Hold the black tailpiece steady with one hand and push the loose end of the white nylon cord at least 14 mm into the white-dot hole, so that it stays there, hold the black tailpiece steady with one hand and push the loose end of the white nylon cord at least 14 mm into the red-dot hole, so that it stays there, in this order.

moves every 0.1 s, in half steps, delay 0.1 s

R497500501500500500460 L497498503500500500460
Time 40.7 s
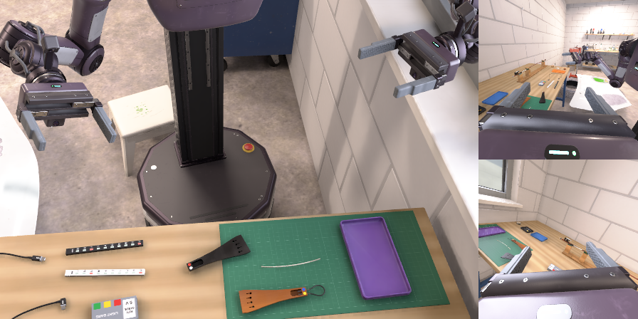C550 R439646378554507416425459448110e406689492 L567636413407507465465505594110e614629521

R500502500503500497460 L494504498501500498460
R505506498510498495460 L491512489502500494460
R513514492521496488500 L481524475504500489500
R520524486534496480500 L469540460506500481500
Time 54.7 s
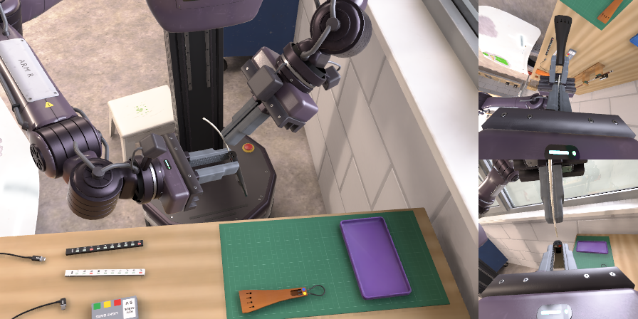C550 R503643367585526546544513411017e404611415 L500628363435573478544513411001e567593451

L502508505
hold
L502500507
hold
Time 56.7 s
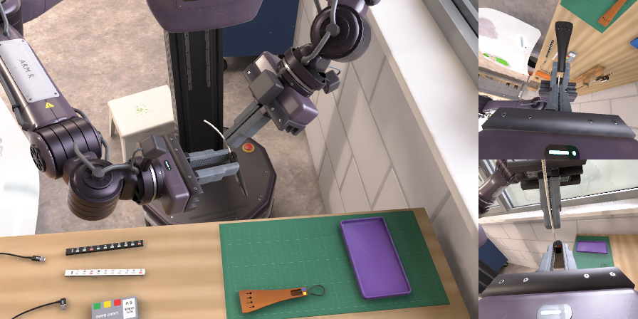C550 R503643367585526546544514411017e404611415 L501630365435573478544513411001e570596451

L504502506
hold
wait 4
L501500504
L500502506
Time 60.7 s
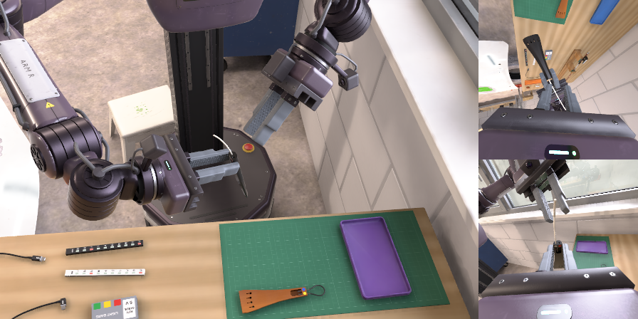C550 R503643367585526546544513411017e404611415 L510629366445565447532458415024e591600464

L508488494450504468500
L508488496451502464500
L507488498454500463500
L507490498455502464500e509496511
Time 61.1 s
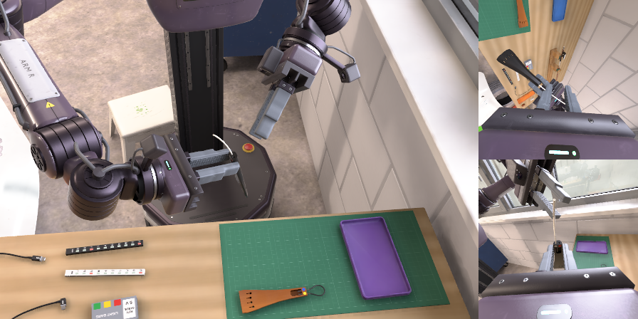C550 R503643367585526546544514411017e404611415 L511627365458552426515423438024e595600468

L505490498455506465500e508500509
L501492498455512470500e514512513
L498496499457520472500
L494498500454524474500
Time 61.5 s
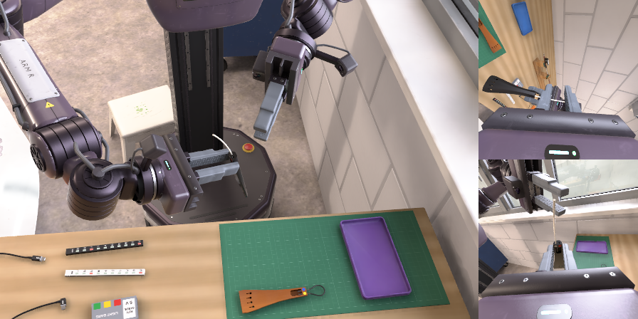C550 R503643367585526546544513411017e404611415 L512625364465534413490406468024e597601471

L491498501453526476500
L490500505453526477500
L490500505450524479500e506532500
L490500503448522478500
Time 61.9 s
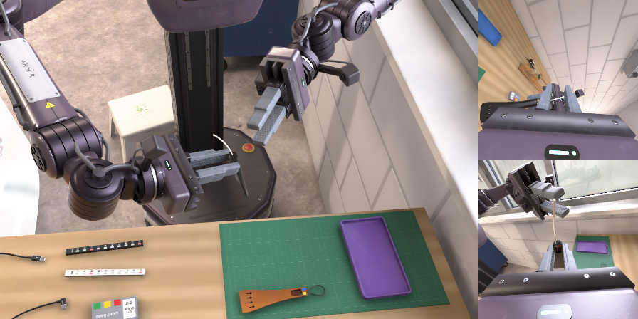C550 R503643367585526546544513411017e404611415 L510625364451508413467406510024e602609474

L489498502448520478500
L490500505446516479500
L490500505443514481500
L490500505444510483500e476532466
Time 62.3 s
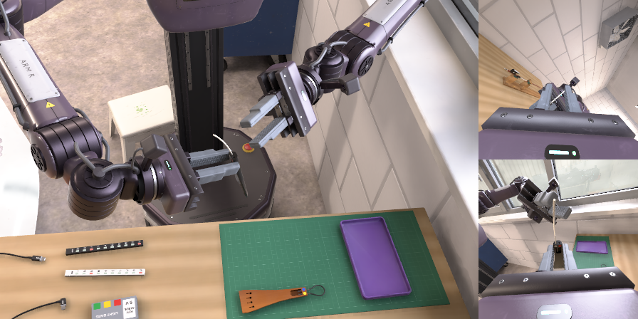C550 R503643367585526546544513411017e404611415 L508625364441487421458421545024e601614472

L492500506450508487500
L493500508459506490500
L496500507471502492500
L498498506484502497500
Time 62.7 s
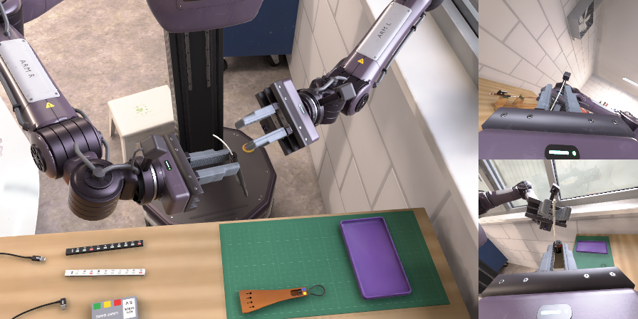C550 R503644367585526546544514411017e404611415 L506626364433466434454451573024e596622465

hold
L499498502498500499500
L499498502
hold
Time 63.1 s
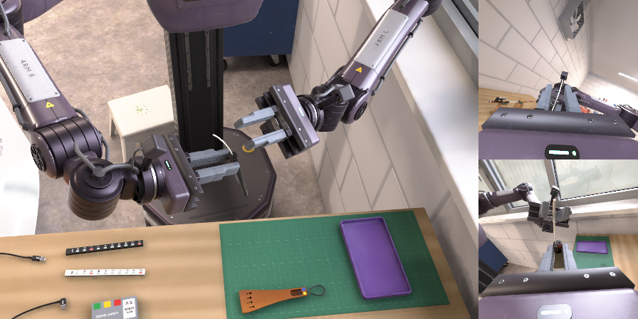C550 R503643367585526546544513411017e404611415 L506625365432463436453455576024e595622465

hold
hold
L502496501
hold
hold
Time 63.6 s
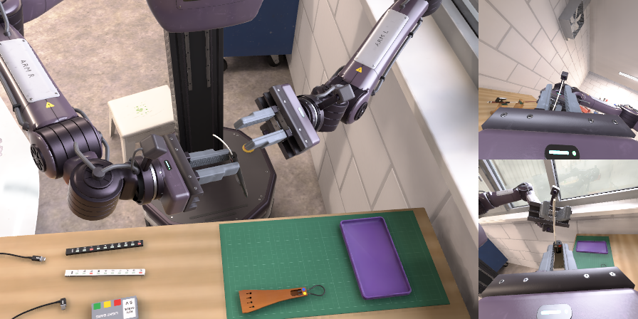C550 R503643367585526546544513411017e404611415 L506625364432463436453455576024e595622465

hold
L495498502498502495500
L489496501493506489500
L485494499487510483500
L482494498482512477497
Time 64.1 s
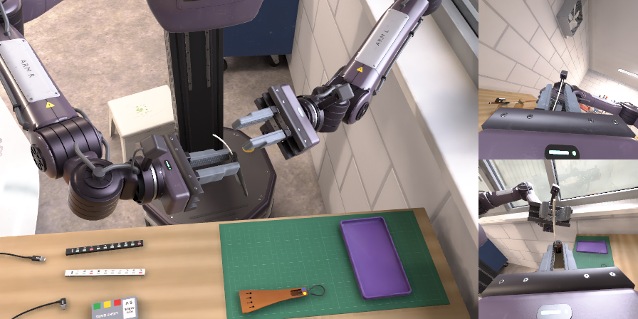C550 R503643367585526546544513411017e404611415 L505625364429465439453458578024e594621464

L480494497482510477500
L480494495486508480500
L480496495492506487500
L483494494498502495497
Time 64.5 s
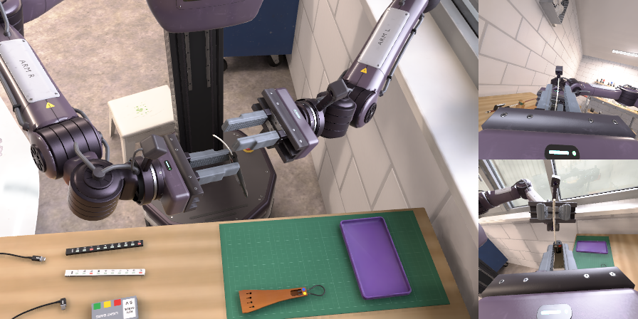C550 R503644367585526546544514411017e404611415 L501624363420470448454476586021e591618461

L491494497
L496496501500500500497
L499496502
L501496503500500500497
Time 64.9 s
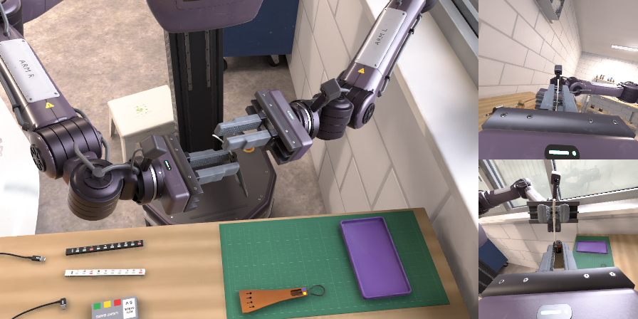C550 R503643367585526546544513411017e404611415 L498624361418471450454478586015e589617459

hold
L501500503500500500497
hold
L501498504500500500497
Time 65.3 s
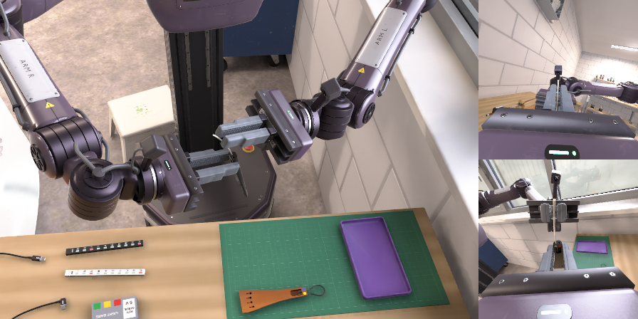C550 R503643367585526546544513411017e404611415 L498623361418472450455478586008e589617459

hold
hold
hold
hold
L502500501505498504497
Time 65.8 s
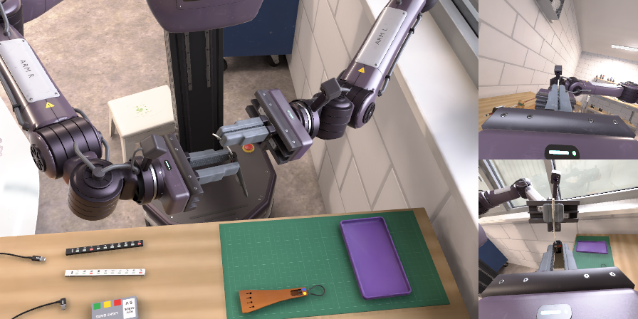C550 R503643367585526546544513411017e404611415 L498623361418472450455478586002e589617459

L504500501509494510500
L506500500518490517500
L510500497524486521500e505506504
R501498504498500499500 L510500497531484526500
